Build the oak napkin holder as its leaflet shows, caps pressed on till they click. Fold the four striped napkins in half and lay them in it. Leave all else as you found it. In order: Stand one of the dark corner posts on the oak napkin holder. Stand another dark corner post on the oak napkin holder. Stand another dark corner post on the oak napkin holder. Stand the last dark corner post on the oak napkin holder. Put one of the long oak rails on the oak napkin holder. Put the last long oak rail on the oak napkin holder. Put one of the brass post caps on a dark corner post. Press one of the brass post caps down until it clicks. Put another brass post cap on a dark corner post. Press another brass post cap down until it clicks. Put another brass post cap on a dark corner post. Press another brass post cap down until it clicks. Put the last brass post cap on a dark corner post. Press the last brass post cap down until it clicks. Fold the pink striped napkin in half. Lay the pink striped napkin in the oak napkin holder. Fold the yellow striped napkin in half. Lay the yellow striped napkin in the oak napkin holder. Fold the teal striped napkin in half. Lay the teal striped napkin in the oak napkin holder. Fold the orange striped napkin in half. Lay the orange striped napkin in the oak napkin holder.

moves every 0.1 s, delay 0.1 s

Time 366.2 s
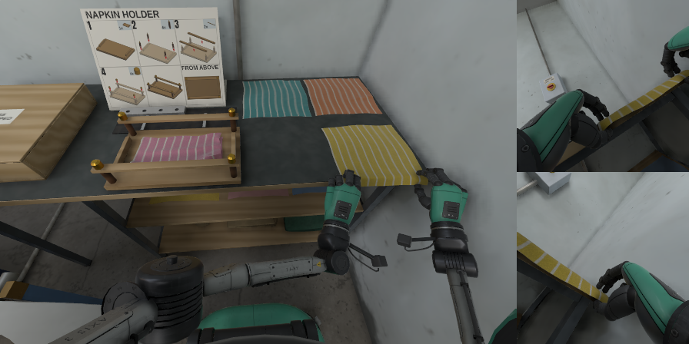C553 R616619333517542589508409542020t515528624i524563625m506563626r490540566l479539559e572600208 L562619331529542586487591460020t515472624i524436625m507437626r490460567l478460560e468591260 E496544

R501496497t500504500i500495500m500494500 L501497497t500496500i500505500m500506500
R501496498t500505500i500494500m500494500 L501496497t500495500i500505500m500506499
R500495498t500505500i500494500m500494500 L500495498t500495500i500505500m500506500
R500495499t500505500i500494500m500494500 L500495499t500495500i500505500m500506499
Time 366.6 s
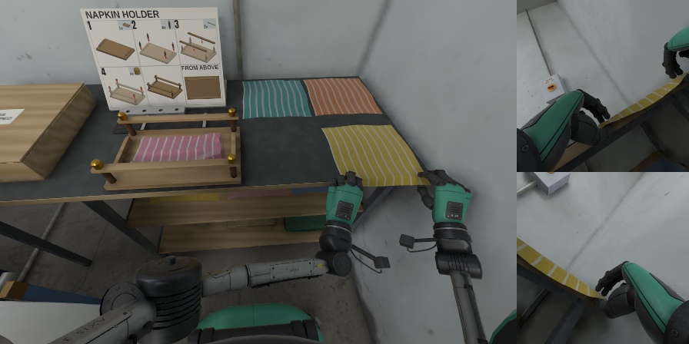C553 R616617332517542589508409542008t515533624i524557626m506556626r490540566l479539559e573599207 L562618330529542586487591460009t515467624i524442625m507443626r490460567l478460560e467591260 E496544

Rt499505500i500494500m500494500 Lt500495500i500505500m500505500
Rt499505500i500494499m500494499 Lt499495500i500505500m500506500
Rt500505500i500495499 Lt499495500i500506499
Rt500507500i499496499 Lt500493500i500506499
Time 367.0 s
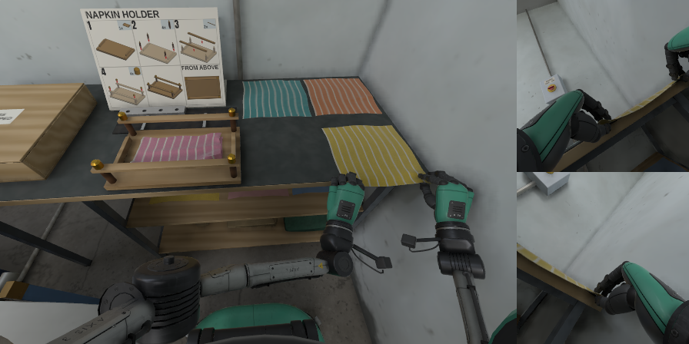C553 R616616332517542589508409542000t515538625i524551626m506550626r490540566l479539559e573599207 L562617330529542586487591460000t515462625i524448626m507449626r490460567l478460560e466591260 E496544

Rt500506499i499498499 L500500500t500491499m499503499
Rt501513496i497494498m499492497r500501499l500500499 Lt500492497i499503499m499506497r500500499
Rt502521491i496490496m499488494r500500497l500500497 Lt501483494i497507498m498510495r500500497l500500498
Rt503526489i496487495m498486492 Lt502475490i496510496m498513493
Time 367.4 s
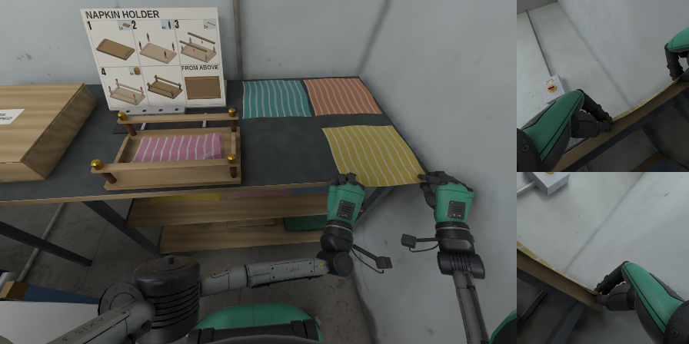C553 R616616332517542589508409542000t515539626i524550626m506550627r490540566l479539559e573599207 L562616330529542586487591460000t515461626i525451625m507449627r490460566l478460560e466591260 E496544

Rr500500497 Lt502473489i496511495m498514492r500500497l501500497
Rr500500497l501501498 Lr500500497
Rl501501498 Lr500500497l501499498
Ri494491496r500500497l501501498 Lr500500497l501499498
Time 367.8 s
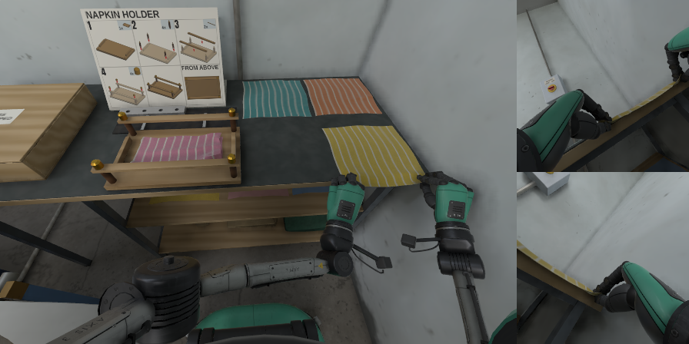C553 R616616332517542589508409542000t516539625i526547625m508549626r490540562l479539556e573599207 L562616330529542586487591460000t516461626i524452625m507450627r490460563l479460557e467591260 E496544

Rr500500497l500500498 Lr500500497l500500498
R500498500l500500498 L500499500l500500498
R499496500r500501497l500500498 L499497500r500499497l500500498
R498493500500499500500i497489495l500501498 L499493500l500499498
